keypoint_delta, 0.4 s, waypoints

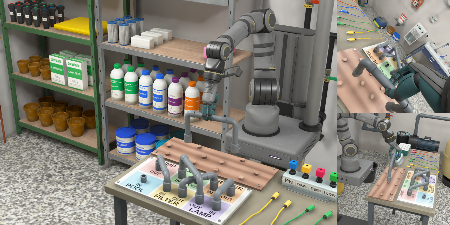R 143 707 1511, 8 98 16, -43 18 -88, 15, tips 13 25 104, 17 52 105, 4 52 105. Base. Camera 1752, 0 42 91, 100 0 0

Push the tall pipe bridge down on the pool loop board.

R391473374472503491498497512t502516494i500489496m500494498 B500500500
